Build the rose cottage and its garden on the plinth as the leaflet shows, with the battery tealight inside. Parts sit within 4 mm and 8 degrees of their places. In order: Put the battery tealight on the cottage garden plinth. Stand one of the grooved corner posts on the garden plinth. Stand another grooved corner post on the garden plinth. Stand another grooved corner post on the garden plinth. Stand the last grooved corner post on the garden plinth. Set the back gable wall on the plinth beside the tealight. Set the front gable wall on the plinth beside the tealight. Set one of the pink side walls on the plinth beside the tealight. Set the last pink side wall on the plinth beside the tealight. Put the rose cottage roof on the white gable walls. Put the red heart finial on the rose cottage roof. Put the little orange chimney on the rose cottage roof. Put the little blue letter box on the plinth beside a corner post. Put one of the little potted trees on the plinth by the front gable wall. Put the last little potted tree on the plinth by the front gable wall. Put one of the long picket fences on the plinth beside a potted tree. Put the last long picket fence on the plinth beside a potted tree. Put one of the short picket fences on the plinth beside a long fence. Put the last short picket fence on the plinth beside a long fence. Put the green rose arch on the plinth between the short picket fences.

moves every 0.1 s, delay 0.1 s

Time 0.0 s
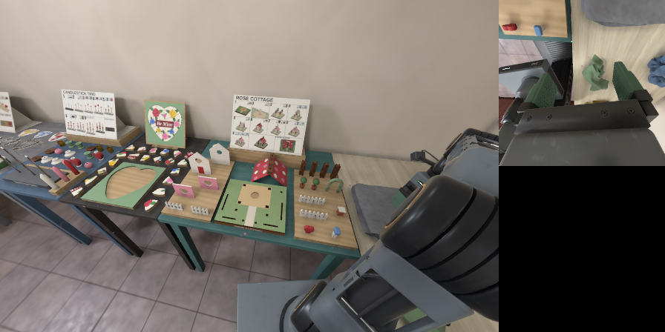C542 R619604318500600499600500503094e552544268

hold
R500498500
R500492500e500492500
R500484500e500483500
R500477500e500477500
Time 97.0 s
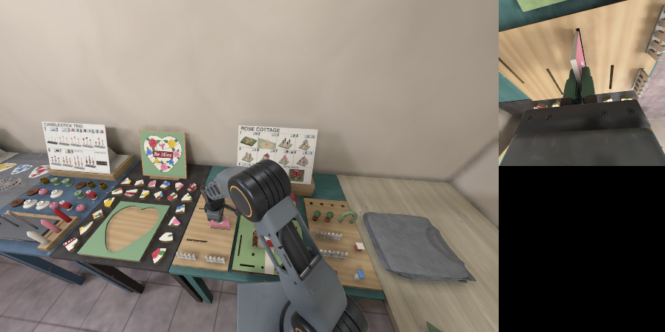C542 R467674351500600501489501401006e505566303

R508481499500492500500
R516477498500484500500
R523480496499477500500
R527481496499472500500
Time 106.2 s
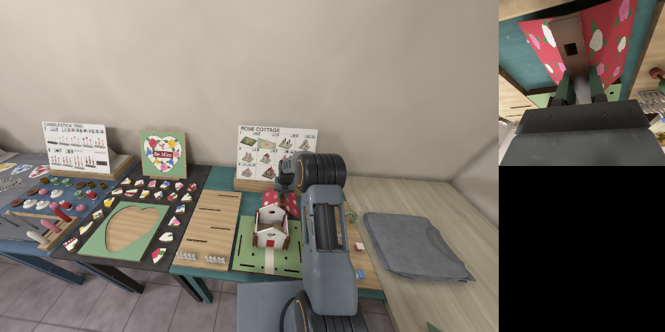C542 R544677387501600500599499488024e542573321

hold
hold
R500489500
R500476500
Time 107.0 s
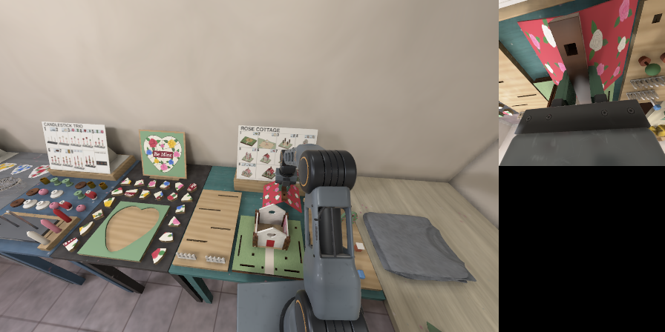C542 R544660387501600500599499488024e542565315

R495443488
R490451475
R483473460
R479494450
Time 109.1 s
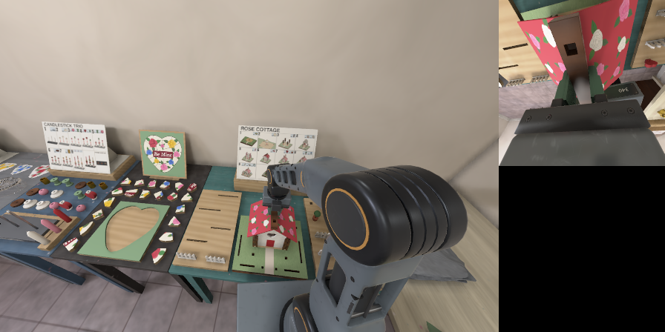C542 R525646342500600500599500489024e538544276

R500505500
R500505500
R500506500
R500506500
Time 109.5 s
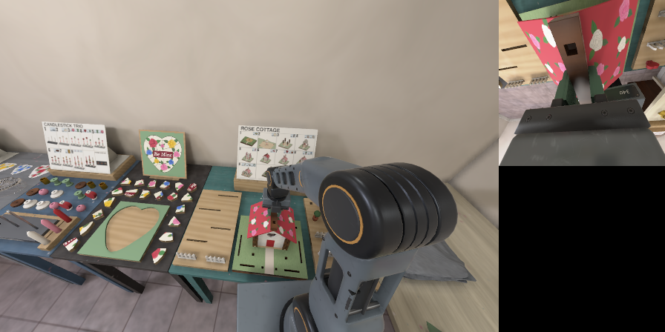C542 R525648343500600500599500489024e537545278

R501505500
R501505500
R500506500
R500506500
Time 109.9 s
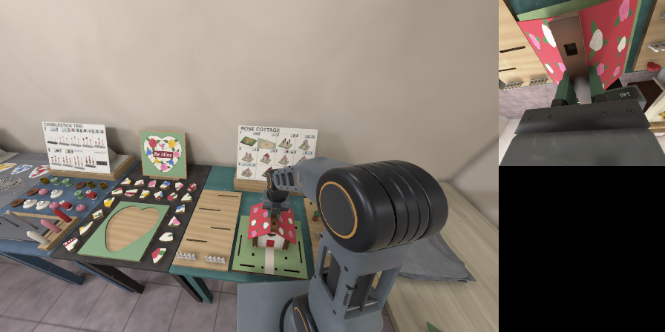C542 R526651343500600500599500489024e537545279

R500504500
hold
hold
R500501500501500500513
hold
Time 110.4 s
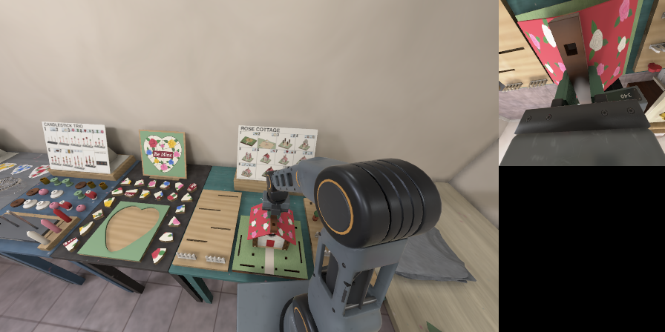C542 R526652343501600500599499489024e537546281

R500501500500500500500
R500501500
hold
hold
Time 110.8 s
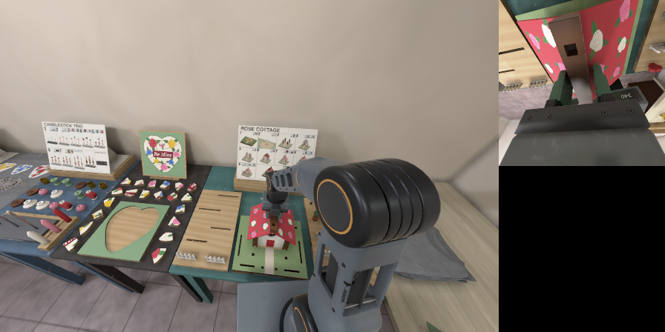C542 R525652343501600500599499489037e537546281

hold
hold
R500489500
R502479499500499500495
R510474497500493500500
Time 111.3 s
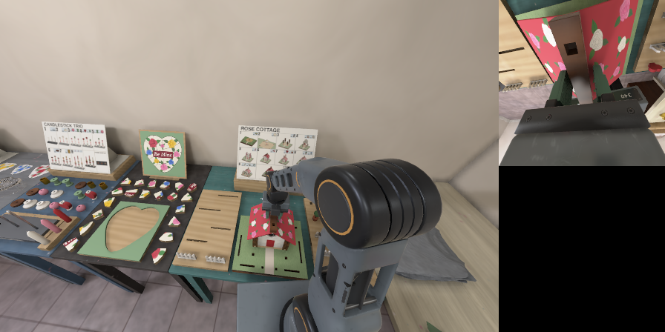C542 R525651343501600500599499489037e537545280

R521478495500486500500
R533488493500479500500
R540499490500474500500
R543504489500471499500
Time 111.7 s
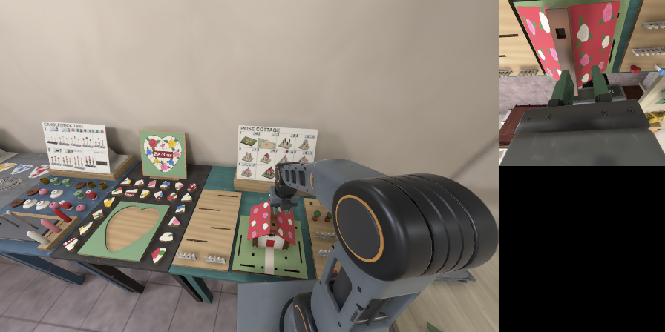C542 R533642341500600500600500507032e540544272

R544504489500470499500
R544504490500471499500
R544505490500471499500
R544505490500471499500
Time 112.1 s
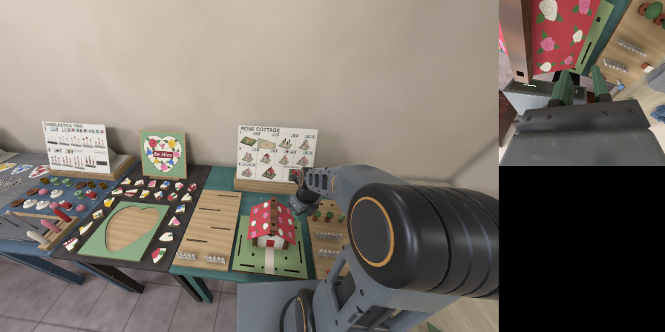C542 R551644336500600500588500547032e542543269

R544505489500471499500
R544505489499471499500
R544505489499471499500
R543504490500472499500
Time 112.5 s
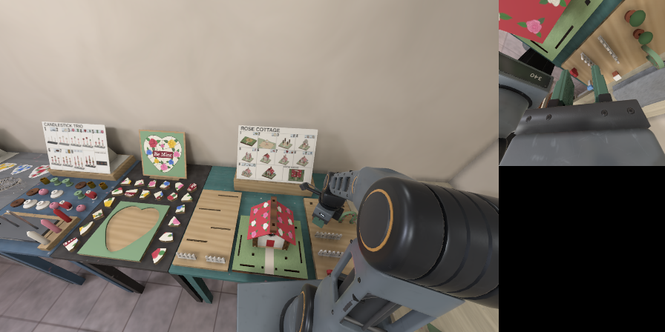C542 R569646331500600500561500579032e545543269

R540504491500474499500
R530503493500479499500
R520502496500486499500
R510501498500493500500
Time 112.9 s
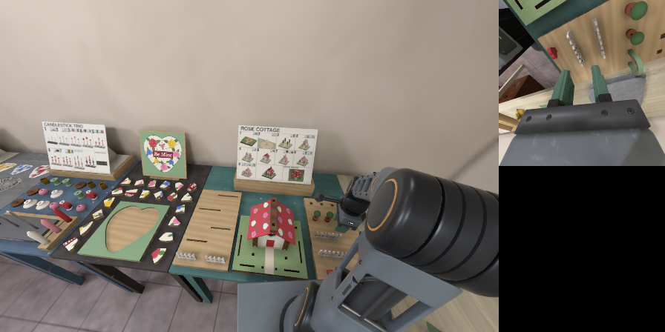C542 R585647327500600500529500596032e549544272

R504501499
hold
R500500500500500499500
hold
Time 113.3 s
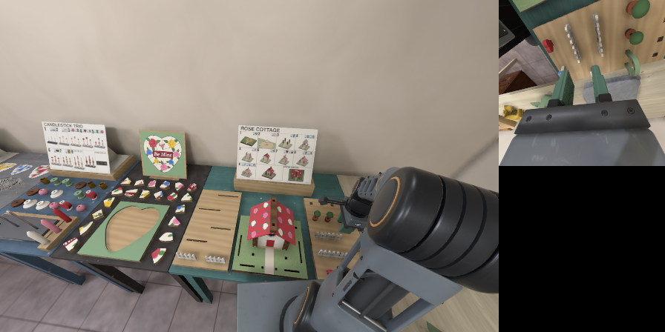C542 R588647327500600500523500597032e550544273

hold
B499500501
B491500505
B476500512
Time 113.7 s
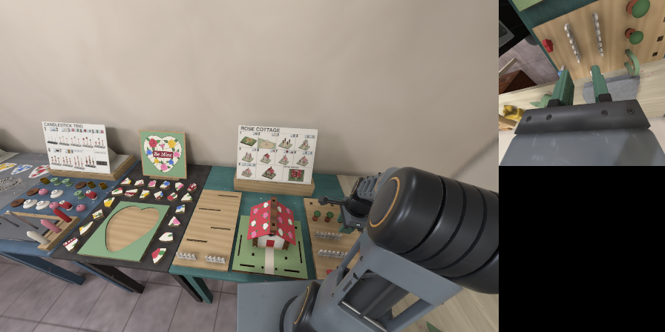C542 R588647327501600500523500597032e550544272

B461499521
B450499527
B447499528
R500500500 B451499524
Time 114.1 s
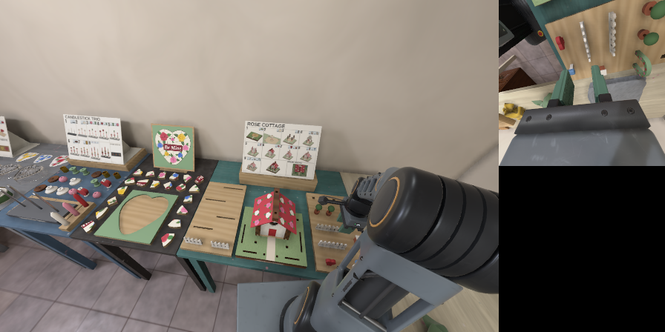C542 R588647327501600500523500597032e550544273

B462499520
B478500512
hold
hold
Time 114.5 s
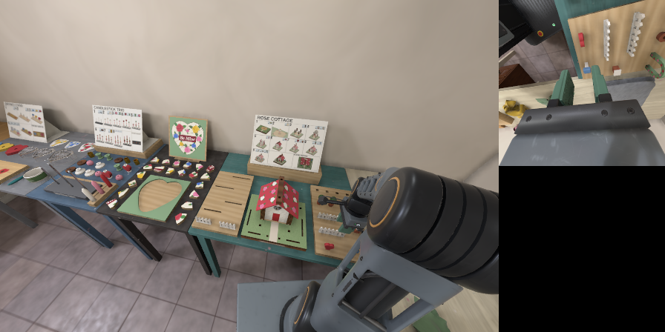C541 R588647327501600500523499597032e550544273

hold
hold
hold
R500504501e500504500
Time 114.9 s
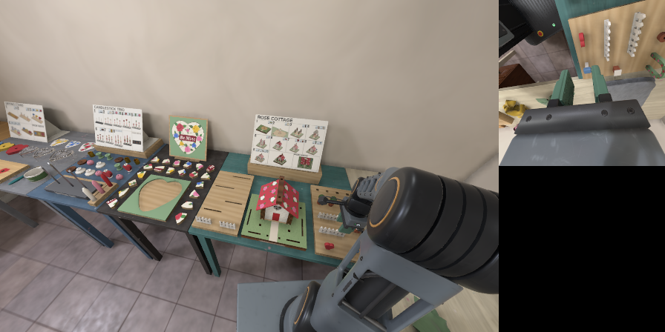C542 R588647327501600500523500597032e550544273

R500510500e500510500
R500517500e500517500
R500523500e501521501
R500528500e502523503
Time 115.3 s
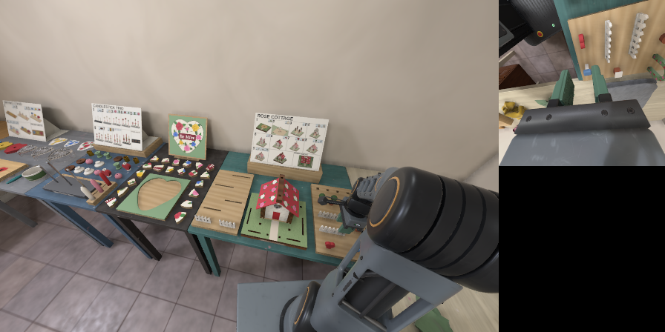C542 R588648327501600500523500597032e550544273

R500525500e501522502
R500522500e500521500
R500520500e499521499
R500521500e499522499
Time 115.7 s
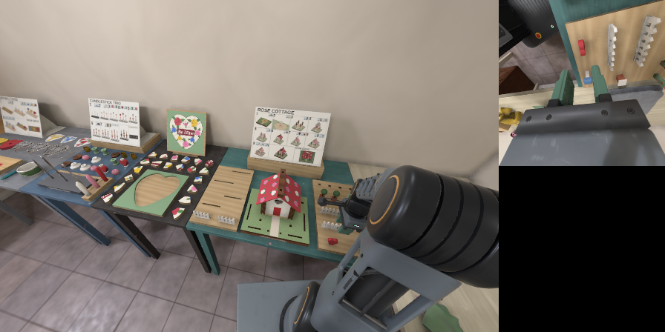C542 R588649327501600500523500597032e550544274

R500522500e500522500
R500521500e500521500
R500521500e500521500
R500521500e500521500
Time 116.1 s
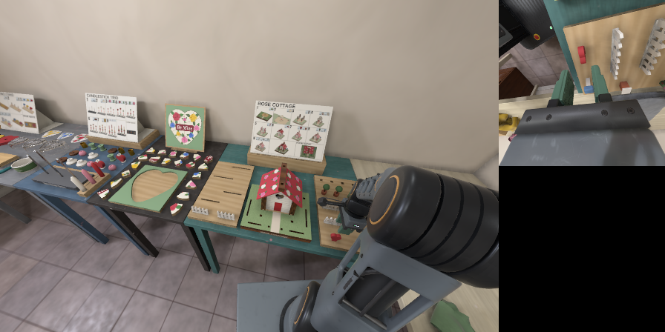C542 R587649327501600500523500597032e550544274

R500521500e500521500
R500519500e499521499
R500514500e497520496
Re498512496
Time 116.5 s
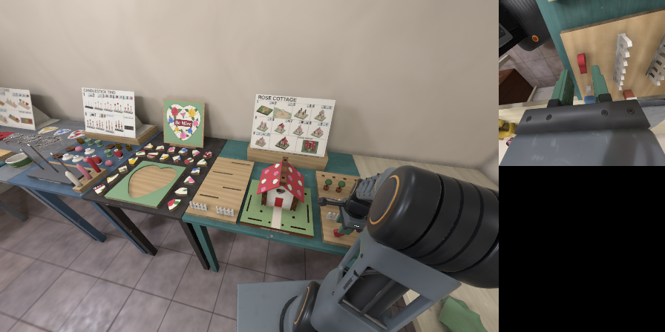C542 R587649327501600500523500597032e550544273

R500501500
hold
hold
hold
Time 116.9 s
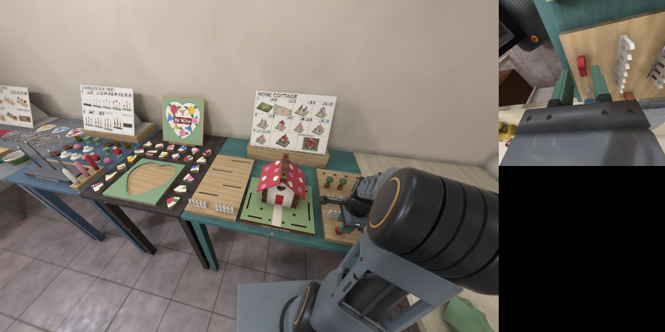C542 R588647327501600500523500597032e550544272

hold
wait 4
R501510500
R502520500500499500475
R501525501
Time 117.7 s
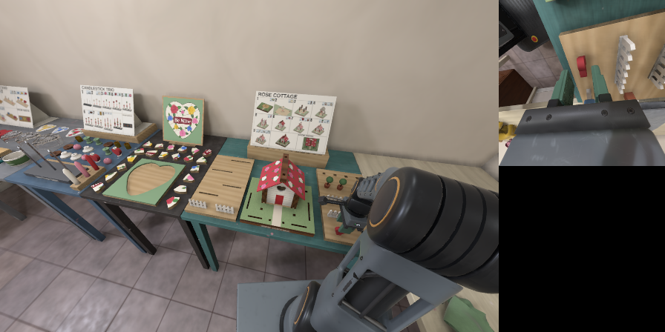C542 R588649327501600500523500597032e550544274

R500522500
R500513500
hold
R500500500
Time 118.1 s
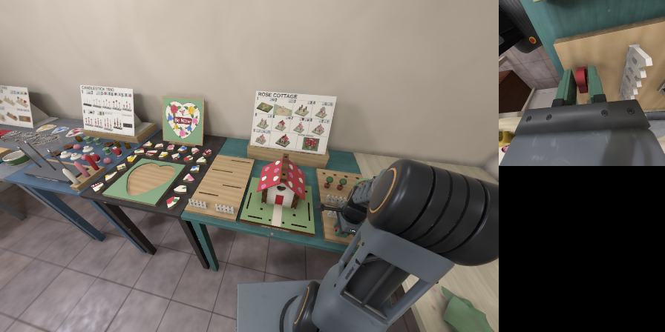C542 R588657327501600500522500598018e554546279

hold
hold
R500499500
R500493500
R500486500
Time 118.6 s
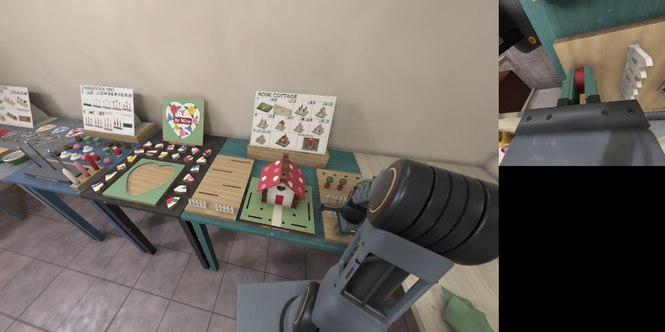C542 R588657327501600500522500598012e554546279

R500483500
R500485500
R500491500
hold
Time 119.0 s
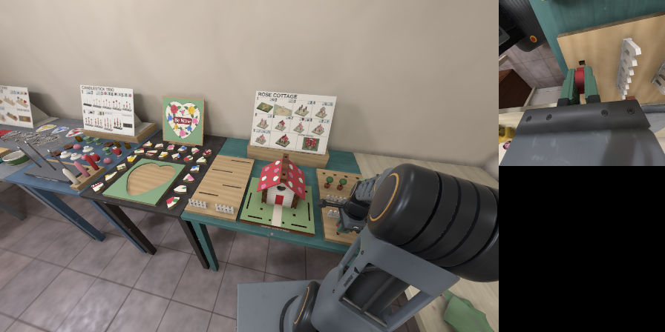C542 R588651327501600500522500598012e551545275

hold
hold
R494494505
R485486510
R475476516
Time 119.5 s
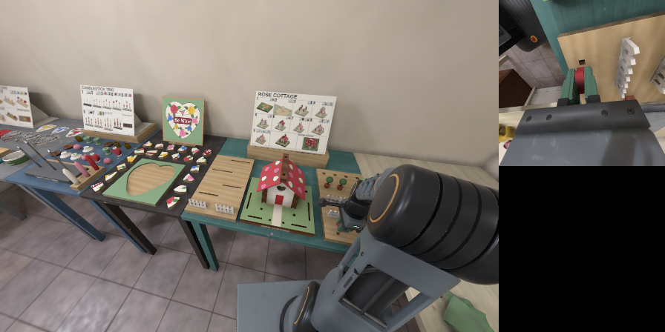C542 R587650327501600500522500598012e550545274

R467469520500500501500
R463465523
R460464524
R460463525
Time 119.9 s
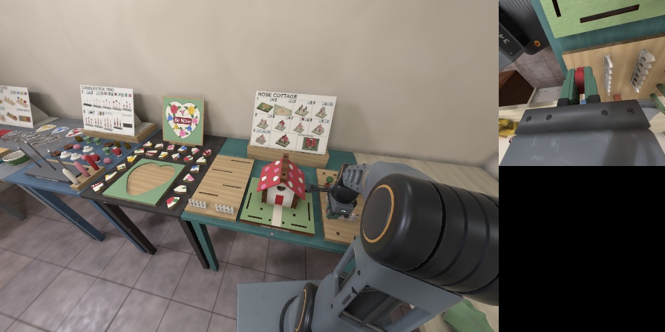C542 R575638335501600500522500598012e545543269

R460463525
R460462525
R459462525
R459463525
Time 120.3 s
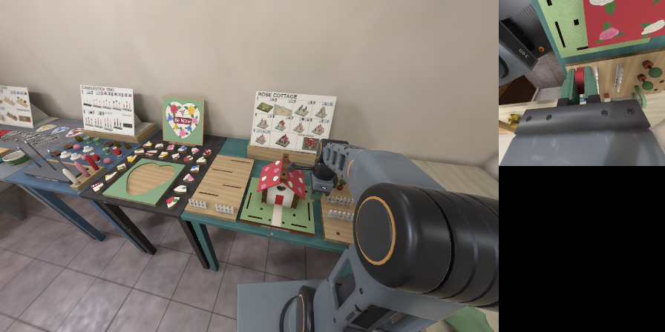C542 R558622346501600500522500597012e542543268

R460463526
R462464525
R465469522
R474484516
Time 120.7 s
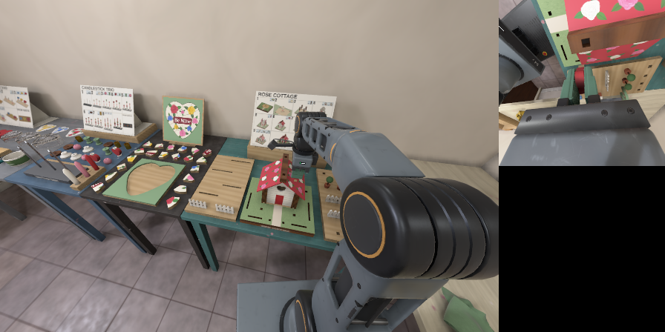C542 R542607356501600500522499597012e541544272

R484499510
R493504505
hold
hold
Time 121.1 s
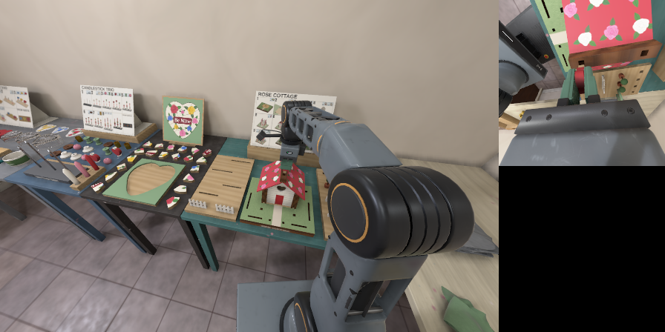C542 R534603361501600500522500597012e539545277

hold
hold
R501502500
R500504500500501501500
R500506500
